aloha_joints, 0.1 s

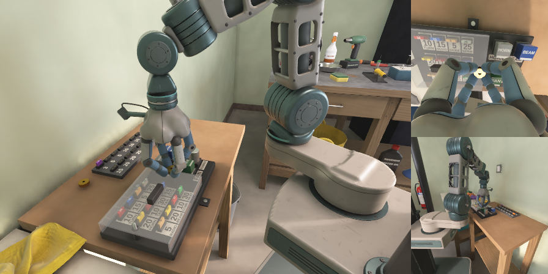R joints 5 -66 3 118 -1 58 163, 375 261 69, 0 0 -100, -20 -98 0, 18, tips 0 -18 157, 19 0 156, 0 19 157, -18 0 157. Torso joints 529. Base. Camera 20 482 387, 63 -60 -50, -69 -72 -2
[0.085, -1.150, 0.059, 2.064, -0.010, 1.020, 2.841, 0.11, 0.000, -0.018, 0.157, 0.019, 0.000, 0.156, 0.000, 0.019, 0.157, -0.018, 0.000, 0.157, 0.529, 0.000, 0.000, 0.000]

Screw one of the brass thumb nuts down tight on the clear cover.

[0.081, -1.153, 0.062, 2.060, 0.006, 1.024, 2.816, 0.02, 0.000, -0.003, 0.150, -0.004, 0.001, 0.143, 0.000, -0.005, 0.144, 0.006, 0.001, 0.143, 0.529, 0.000, 0.000, 0.000]
